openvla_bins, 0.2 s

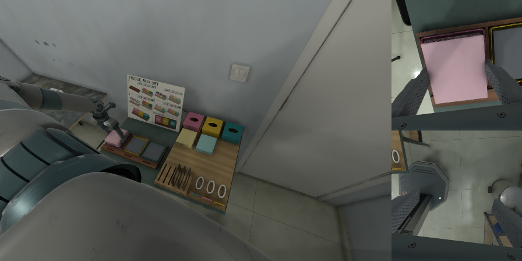R 436 158 239, 0 59 81, 86 42 -30, 128. L -499 33 935, 0 59 81, 94 28 -20, 92. Base. Camera 837, 0 -59 -81

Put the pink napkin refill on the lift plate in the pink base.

128 128 128 128 128 128 255 128 130 131 128 128 128 178 128 128 128
